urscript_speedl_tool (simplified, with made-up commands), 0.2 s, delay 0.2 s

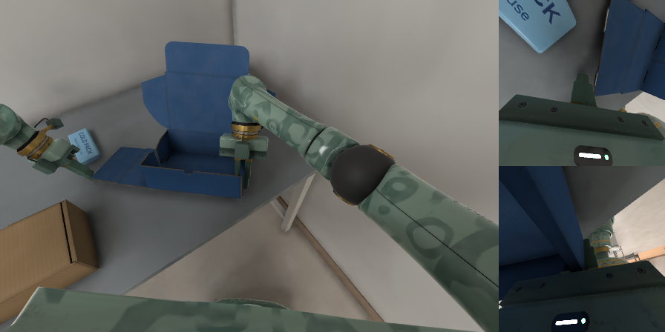R -18 488 280, -6 80 -59, 99 -1 -13, 9. L -441 521 323, 45 89 -6, 89 -45 -11, 0. Base. Camera 545, 0 83 56, 100 0 0

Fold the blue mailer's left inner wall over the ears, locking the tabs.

right: speedl(in_tool([0.025, 0.000, 0.080, -0.01, 0.54, 0.02]), a=5)
right: rq_move(254)
left: speedl(in_tool([-0.003, 0.047, -0.035, 0.00, 0.00, 0.00]), a=5)
left: rq_move(255)
set_base([0.000, 0.000, 0.00])
